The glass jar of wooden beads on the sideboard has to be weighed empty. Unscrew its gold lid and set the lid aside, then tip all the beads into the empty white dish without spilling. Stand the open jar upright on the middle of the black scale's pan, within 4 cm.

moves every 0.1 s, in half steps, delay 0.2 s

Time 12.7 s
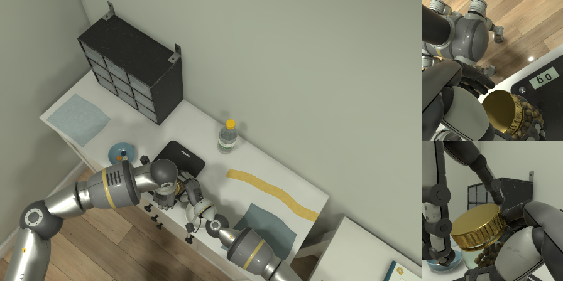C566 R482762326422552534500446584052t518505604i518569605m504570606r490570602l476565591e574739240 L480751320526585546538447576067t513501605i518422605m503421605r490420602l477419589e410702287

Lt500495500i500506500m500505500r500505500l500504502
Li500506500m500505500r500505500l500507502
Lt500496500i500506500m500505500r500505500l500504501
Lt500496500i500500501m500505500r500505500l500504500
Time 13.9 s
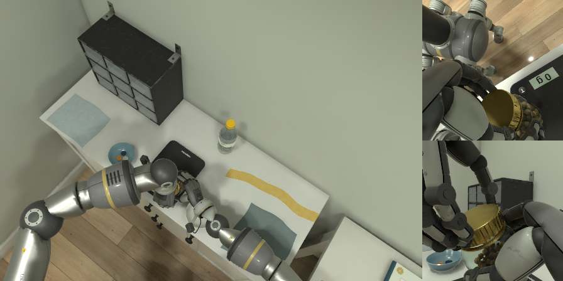C566 R482762325422552534500445584052t518505604i518569605m504570606r490570602l476565591e574739240 L480751320526585546538447576045t513489604i517432605m503431605r490436602l477434592e410702287

R500498500500506503500 L500500497494482491500
R500498500502508504500 L500500497492474487500
R499500502504510505500 L501500498489464482500
R499502502504514508500 L501500498485454473500t512451480i500527493r501507499
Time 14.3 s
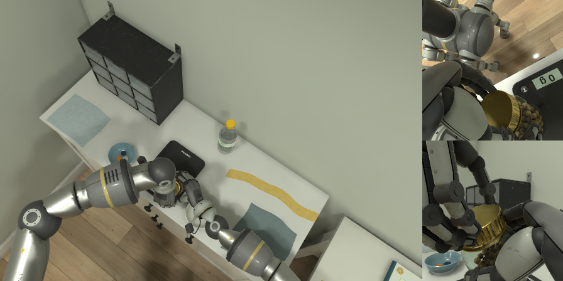C566 R482761325422551536503445583052t517505604i519569605m504570606r490570603l476564591e573740239 L480751320525585546529448581045t509490604i517433605m504431605r489437602l477437592e409702287

R498502499506520509500 L502498497481440465500
R498502499507524510500 L504498495479426459500t521451480i498524493e437536497
R498502499508528513500 L502496497475416453500t524451479r500509498
R498504499508528513500 L501496498474414452500
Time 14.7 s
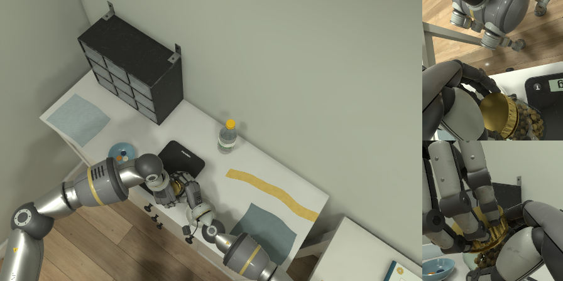C566 R483761326423546545514443581052t516505604i519569605m505571606r490571603l476565591e572744237 L480752319525585546488456589043t499490603i521437605m506431605r489434603l477437592e402708287

R498502499508528513500t501553480i498467491m500478494r500493499l501496500e469550481 L498500499474416455500t513451479i497528492m499519495r501506499e426546482
R500500500509526514500 L500500497474416455500t505452479i498530491m500518495
R501500498509524514500 L498500496474418455500
R503500500508524513500 L498502496475420456500t499453480i498531491r500499500
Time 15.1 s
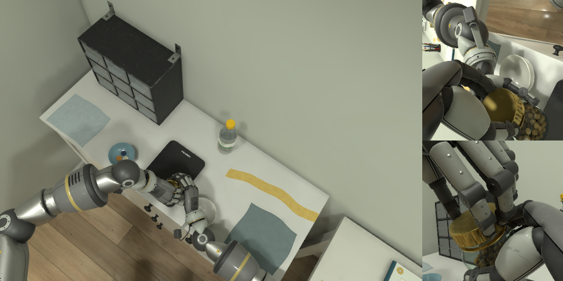C566 R482761326430536561534441573052t518505604i518569605m504570606r489570602l476563591e566754233 L481751319525585546427485567044t521489604i519432605m503433605r489441601l477437592e387717284

R503498502506524512500 L500500497476422459500e459558471
R502500501506522512500 L501500496476424459500e477582467
R500500500508522513500 L500500497477424457500t499453480r501504499
R500500500508522513500 L500500497477422457500
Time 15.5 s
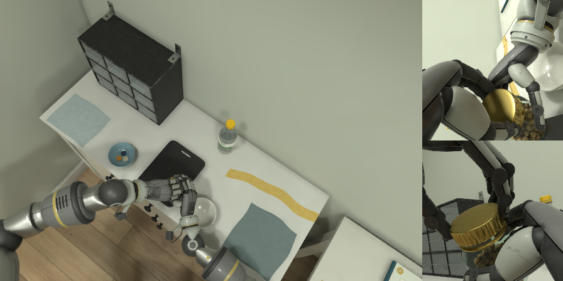C566 R483761326438527574550441563052t518505604i517569605m504570606r489570602l476563591e558764228 L481751319525586545403520514044t520489604i516432605m502433605r489440602l477437592e376726279

R500500500508524513500e452536491 L501498498475418456500
R502500501508524513500 L500498500475416456500t498453480
R499500502508522513500 L500498500475414456500e578598451
R499502502506522515500 L500498500475414456500
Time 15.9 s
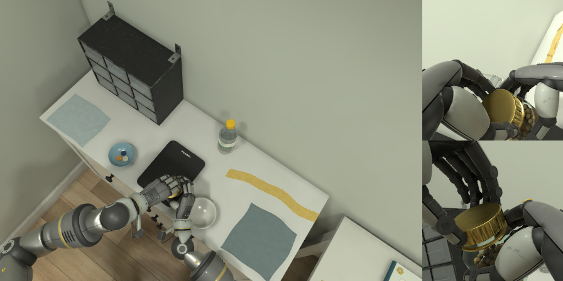C566 R483761326450517585565443550052t519505604i517569605m504570606r489569602l475563591e549773225 L481751319526586544423546456044t519489604i516432605m502432605r489440602l477437592e378748271

R499500502508524513500 L499498502475416456500
R500500500508524513500 L497498500475416456500t499453480i501531491e594534476
R500500500508524513500 L498498499474414458500e569490515
R499502502508524513500 L500500500474414458500e555458540
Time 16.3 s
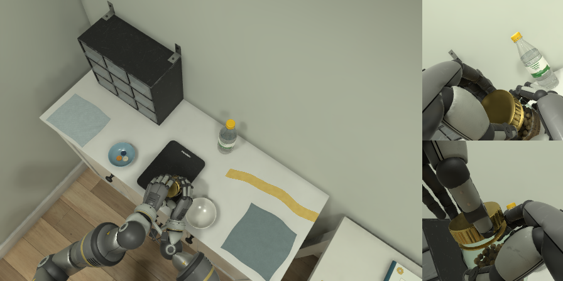C566 R483761326464509593578448535052t519505604i517569605m504569606r489569602l475562591e537780223 L481750319527585544480550416045t516489604i517432605m502432605r489439602l477437592e397766260

R499500502508522513500 L498498499475420461500e549448545
R500498500507518510500 L497494498480434467500e543454535
R500500500505512506500 L497494498485450476500e535466524
R500500500504508505500 L497492498491468486500e521478516
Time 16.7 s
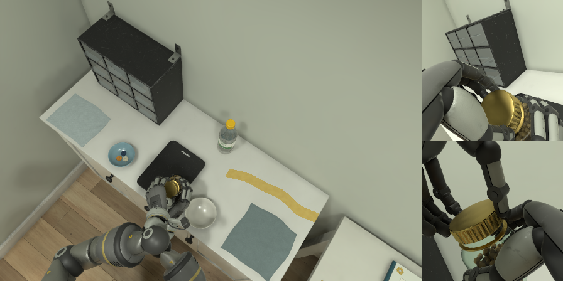C566 R483761326480501598587454518052t519505604i517569605m504569606r489569602l475562591e526785223 L481750319527585545545530416045t512490604i520433605m503431606r489438602l477437592e410760266

L496492495494484491500e510486510
L495492496
L498494496
hold
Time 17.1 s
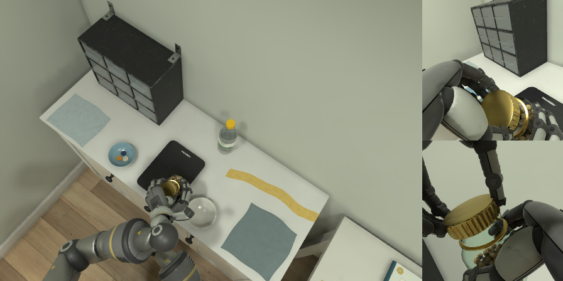C566 R484761326485499599589456513052t519505604i516569605m503569606r489569602l475562591e521786224 L480748318526585546564520426045t511490604i520433605m503431606r489438602l477437592e415755270

hold
L496484495t506452480i496528491r501506499e528528473
L488468496499502504500e539538462
R504500498494502495500 L473466515495516516500e497500500
